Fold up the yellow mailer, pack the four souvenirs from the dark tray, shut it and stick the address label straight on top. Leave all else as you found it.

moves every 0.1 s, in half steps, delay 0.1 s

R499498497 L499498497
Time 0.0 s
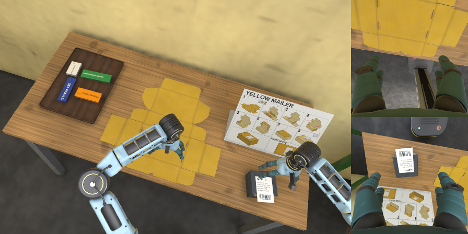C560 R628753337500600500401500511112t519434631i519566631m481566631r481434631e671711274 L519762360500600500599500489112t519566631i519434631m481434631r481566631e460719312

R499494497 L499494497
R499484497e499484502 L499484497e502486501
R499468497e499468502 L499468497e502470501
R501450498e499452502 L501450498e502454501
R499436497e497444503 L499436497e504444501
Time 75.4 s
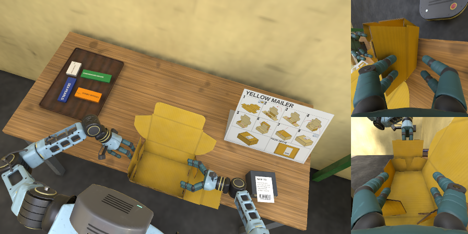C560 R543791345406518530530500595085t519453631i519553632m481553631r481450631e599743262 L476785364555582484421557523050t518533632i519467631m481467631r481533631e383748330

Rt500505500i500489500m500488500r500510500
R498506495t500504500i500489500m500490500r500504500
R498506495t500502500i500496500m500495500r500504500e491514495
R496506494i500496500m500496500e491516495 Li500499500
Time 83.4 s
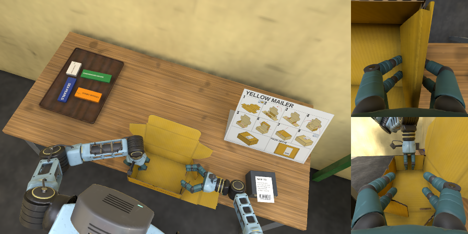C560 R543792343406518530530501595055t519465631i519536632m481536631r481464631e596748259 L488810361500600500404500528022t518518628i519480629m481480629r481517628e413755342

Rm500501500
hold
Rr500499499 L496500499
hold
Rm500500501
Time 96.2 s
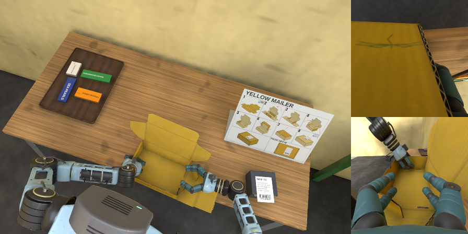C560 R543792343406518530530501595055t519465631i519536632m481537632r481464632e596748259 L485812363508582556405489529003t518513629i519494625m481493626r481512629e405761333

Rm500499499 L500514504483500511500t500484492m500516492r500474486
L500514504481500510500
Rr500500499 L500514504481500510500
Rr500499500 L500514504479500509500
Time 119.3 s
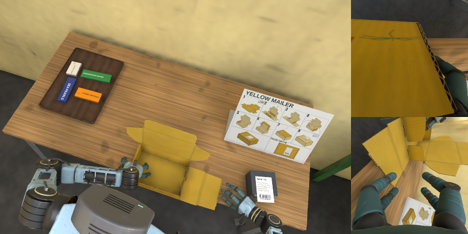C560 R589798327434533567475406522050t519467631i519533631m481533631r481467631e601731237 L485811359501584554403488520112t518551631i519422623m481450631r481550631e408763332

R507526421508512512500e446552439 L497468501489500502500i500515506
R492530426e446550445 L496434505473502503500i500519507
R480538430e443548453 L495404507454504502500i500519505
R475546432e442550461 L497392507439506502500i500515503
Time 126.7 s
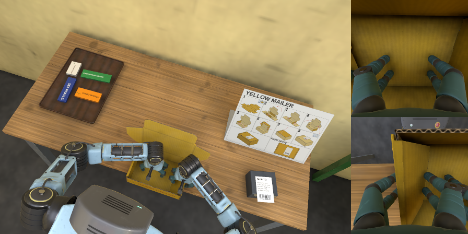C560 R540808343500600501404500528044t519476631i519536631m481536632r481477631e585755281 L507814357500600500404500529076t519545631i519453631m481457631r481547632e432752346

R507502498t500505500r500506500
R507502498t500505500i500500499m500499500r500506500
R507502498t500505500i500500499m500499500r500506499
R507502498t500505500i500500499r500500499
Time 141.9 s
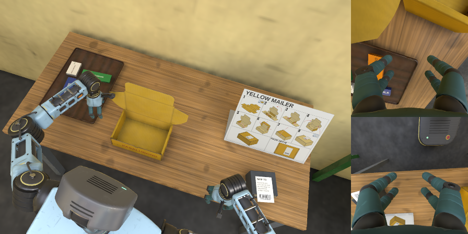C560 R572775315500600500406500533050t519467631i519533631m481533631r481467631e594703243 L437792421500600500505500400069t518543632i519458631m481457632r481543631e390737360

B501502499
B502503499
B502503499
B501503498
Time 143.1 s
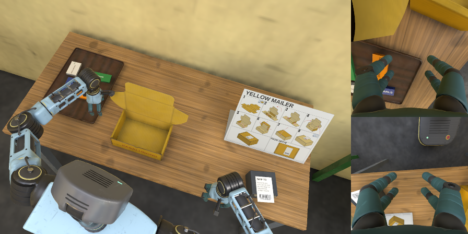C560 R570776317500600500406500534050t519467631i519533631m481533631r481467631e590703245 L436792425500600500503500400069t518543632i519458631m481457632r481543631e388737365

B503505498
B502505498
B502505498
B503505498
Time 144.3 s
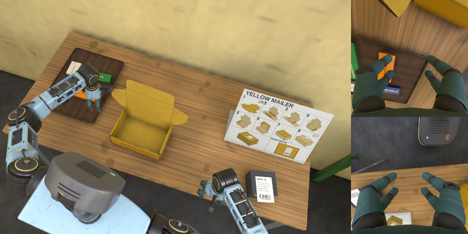C560 R566776320500600500407500536050t519467631i519533631m481533631r481467631e585703248 L434792430500600500502500400069t518543632i519458631m481457632r481543631e385737371

B502504498
B502504498
B502504499
B502504499
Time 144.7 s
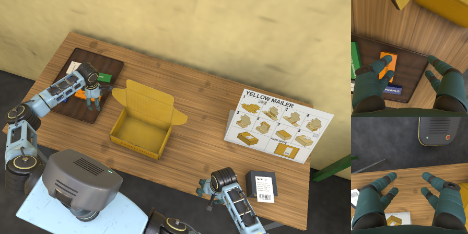C560 R564775321500600500407500536050t519467631i519533631m481533631r481467631e583703248 L433792432500600500501500400069t518543632i519458631m481457632r481543631e384737373

B502503499
B502503498
B502503498
B501503499
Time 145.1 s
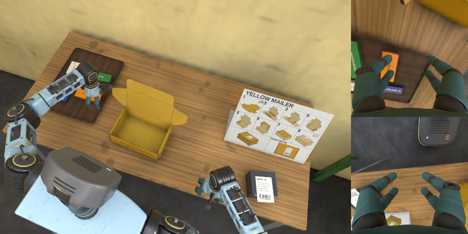C560 R564775322500600500407500537050t519467631i519533631m481533631r481467631e582703249 L433792433500600500501500400069t518543632i519458631m481457632r481543631e383737375

B501503499
hold
B501502499
hold
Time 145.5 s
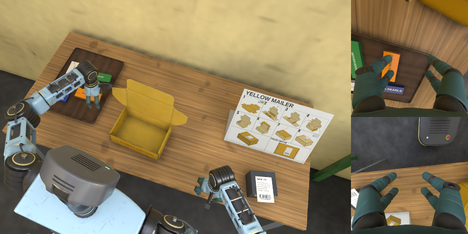C560 R563775322500600500407500537050t519467631i519533631m481533631r481467631e581703250 L433792434500600500500500400069t518543632i519458631m481457632r481543631e383737376

hold
B500501500
hold
B502503499
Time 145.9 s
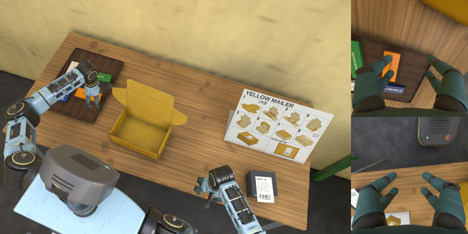C560 R563776322500600500407500537050t519467631i519533631m481533631r481467631e581703250 L433792435500600500500500400069t518543632i519458631m481457632r481543631e383737376

B505510495
B511522490
B517534486
B523544482
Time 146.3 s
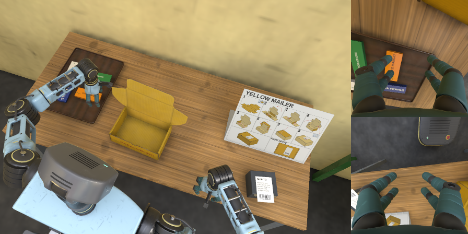C560 R561776324500600500408500538050t519467631i519533631m481533631r481467631e577703252 L432791438500600500499500400069t518543632i519458631m481457632r481543631e381737381

B526551478
B529556476
B530557476
B529556476
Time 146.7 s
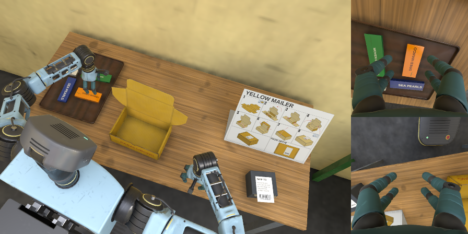C560 R547775336500600500410500544050t519467631i519533631m481533631r481467631e561704262 L426792457500600500493500400069t518543632i519458631m481457632r481543631e372737402

B526551478
B522544481
B517534485
B512523490
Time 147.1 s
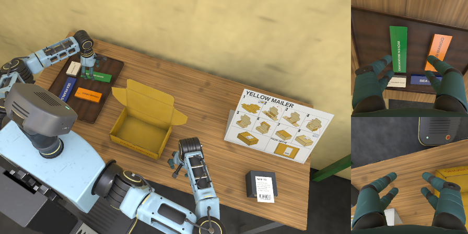C560 R535775349500600500413501549050t519467631i519533631m481533631r481467631e543703274 L421792477500600500487500401069t518543632i519458631m481457632r481543631e364737426

B506511496
hold
hold
hold
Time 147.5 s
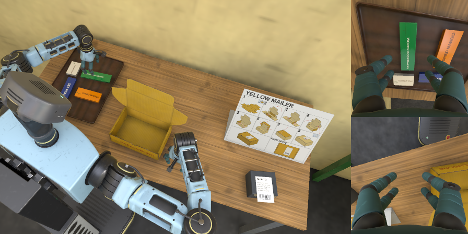C560 R532775352500600500414500551050t519467631i519533631m481533631r481467631e538703277 L421792483500600500485500401069t518543632i519458631m481457632r481543631e362737433

hold
hold
hold
hold
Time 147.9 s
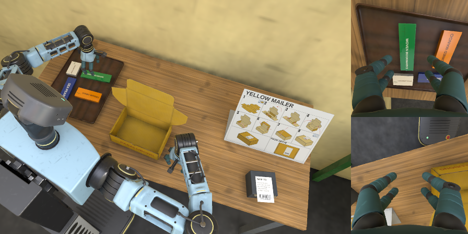C560 R532776352500600500414500551050t519467631i519533631m481533631r481467631e539703277 L421792483500600500485500401069t518543632i519458631m481457632r481543631e363737433

hold
hold
hold
hold
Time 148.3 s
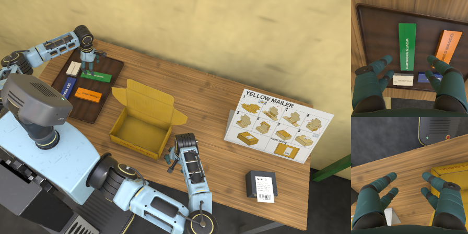C560 R532776352500600500414500551050t519467631i519533631m481533631r481467631e539703277 L421792482500600500485500401069t518543632i519458631m481457632r481543631e362737433

L504530501t500498500i500504500m500503500r500496500
L507562503t500489499i500517498m500516498r500483498
L511588504500502500500t500496500i500507500m500507500r500493500
L509594505t500486498i500520497m500521497r500480497
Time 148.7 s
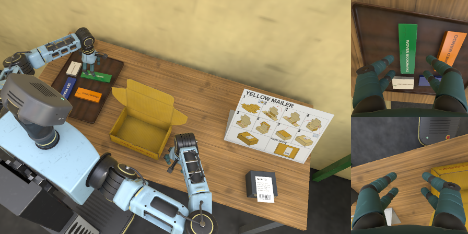C560 R532775352500600500414500551050t519467631i519533631m481533631r481467631e539703277 L422797483500600500485500401056t519537631i519465631m481464631r481535631e364738432

L507584503t500504500i500492500m500493500r500508500
L502566501t500505500
L499540497r500513501
hold
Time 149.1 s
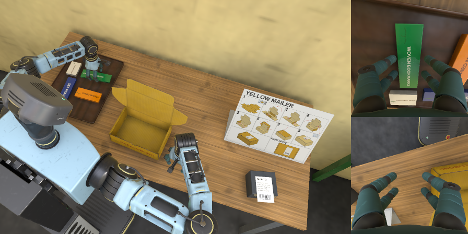C560 R532776352500600500414500551050t519467631i519533631m481533631r481467631e539703277 L423811484500600499484499401058t519538631i519464631m481464631r481536631e369743431

L499506497
hold
hold
L498500499
Lt500488500i500512500m500512500r500488500
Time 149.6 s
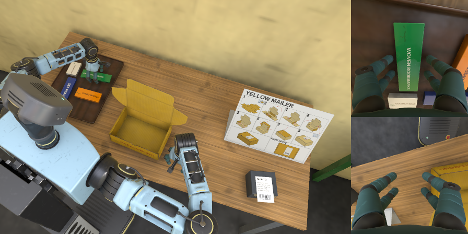C560 R532776352500600500414500551050t519467631i519533631m481533631r481467631e539703277 L423812484500600500484500401064t519540631i519460631m481460631r481540631e369744431

hold
Lt500488500i500512500m500512500r500488500
Lt500499500i500503500m500503500r500498500
Lt500494498i500509498m500509498r500492498
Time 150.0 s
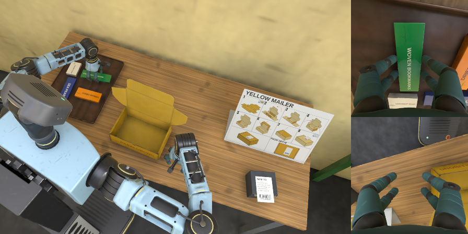C560 R532776352500600500414500551050t519467631i519533631m481533631r481467631e539703277 L423812484500600500484500401047t519531632i519468631m481468631r481531632e369744431

Lt500489497i500518496m500518496r500483496
Lt500486496i500522494m500522494r500479494
hold
hold
hold
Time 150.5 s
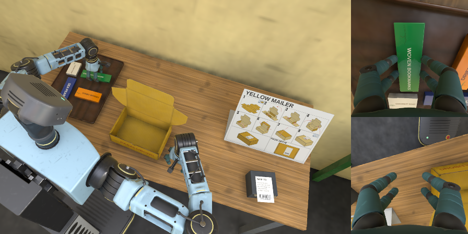C560 R532776352500600500414500551050t519467631i519533631m481533631r481467631e539703277 L423812484500600500484500401044t519529630i519469631m481470631r481530631e369744431

L506464511500504500500
L515430523500506500500
L523396530500510500500
L523386519500512500500
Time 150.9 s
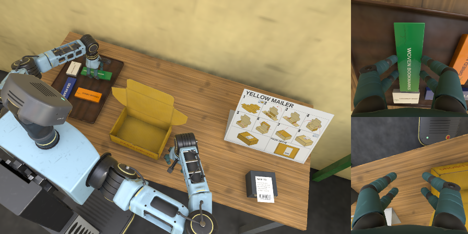C560 R532775352500600500414500551050t519467631i519533631m481533631r481467631e539703277 L424806486500600500482500402044t519529630i519469631m481470631r481530631e370742432

L513404466500514500500e477472510
L500432406500514500500e433490496
L487460354500512500500e407504481
L480478329500512500500e406508472
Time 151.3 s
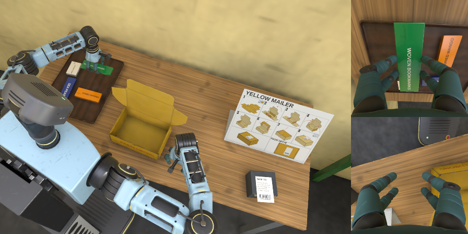C560 R532776352500600500414500551050t519467631i519533631m481533631r481467631e539703277 L427791480500600501475501403044t519529630i519469631m481470631r481530631e367737433

L477488320497510501500e415506470
L480494317496510500500e430504471
L489494316496510500500e451506477
L506494318496510500500
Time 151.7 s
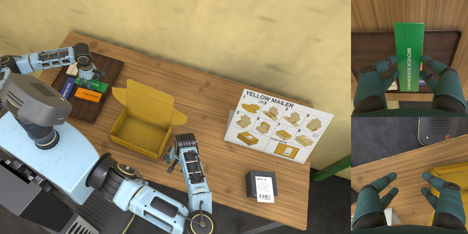C560 R532776352500600500414500551050t519467631i519533631m481533631r481467631e539703277 L424789452500600502469502405044t519529630i519469631m481470631r481530631e352738429

L535494325
L567496337
L597498359
L619498381e642536514
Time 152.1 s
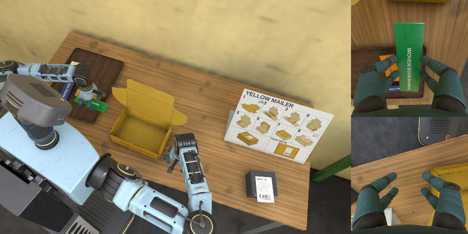C560 R532775352500600500414500551050t519467631i519533631m481533631r481467631e539703277 L431788424500600501465501406044t519529630i519469631m481470631r481530631e353742427

L631496405e655504521
L636496424e658490513
L638498437e654492495
L639498444
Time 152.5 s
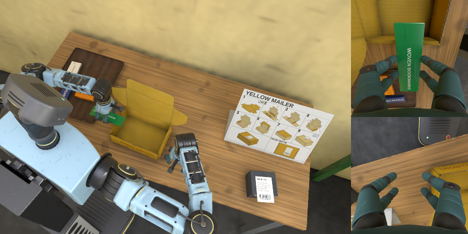C560 R532776352500600500414500551050t519467631i519533631m481533631r481467631e539703277 L453788409499600500466500406044t519529630i519469631m481470631r481530631e377746430

L640498447
L638502448
L629518453
L616538461
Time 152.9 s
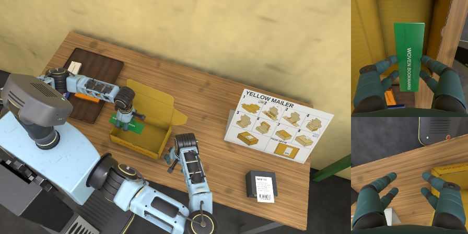C560 R532776352500600500414500551050t519467631i519533631m481533631r481467631e539703277 L476788401498600500466500406044t519529630i519469631m481470631r481529631e402746425

L581572478
L545596494
L518602505
L504590506
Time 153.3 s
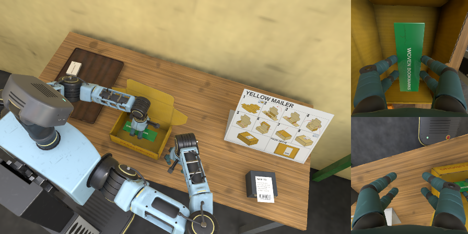C560 R532776352500600500414500551050t519467631i519533631m481533631r481467631e539703277 L489800398498600500465499406044t519529630i519469631m481470631r481529631e415746416

L499572504
L497556503
L497534501
hold
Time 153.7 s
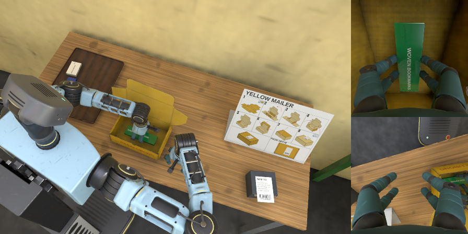C560 R532776352500600500414500551050t519467631i519533631m481533631r481467631e539703277 L490812398499600500466500406044t519529630i519469631m481470631r481529631e415750413

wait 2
L496500499
hold
Lt500494499i500511498m500511498r500490498
Lt500500499i500501500m500501500r500501500
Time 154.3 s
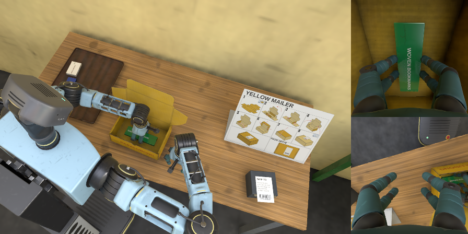C560 R532776352500600500414500551050t519467631i519533631m481533631r481467631e539703277 L490813398500600500465500406044t519529630i519469631m481470631r481529631e415751412

Lt500502500i500498500m500498500r500502500
Lt500504500i500496500m500496500r500504500
Lt500510501i500490500m500490500r500510500
Lt500516501i500485500m500485500r500516500
Lt500511500i500489500m500489500r500512500
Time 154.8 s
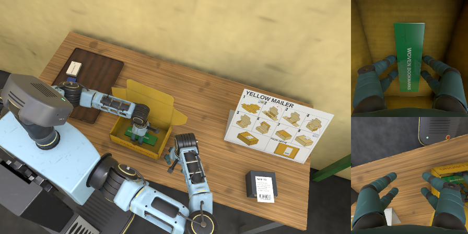C560 R532776352500600500414500551050t519467631i519533631m481533631r481467631e539703277 L490813398500600500465500406058t519537631i519463631m481463631r481536631e415751412

Lt500506500r500507500
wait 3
L497498501
hold
L498496499
L497478497
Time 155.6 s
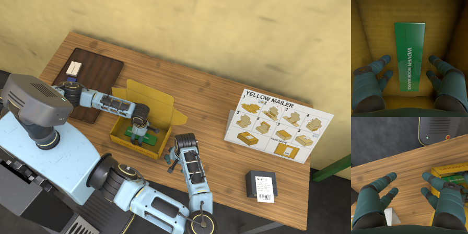C560 R532776352500600500414500551050t519467631i519533631m481533631r481467631e539703277 L490813399500600500465500406075t518546631i519455631m481455631r481546631e414751413

L496444494
L494408493
L490380492
L467382502
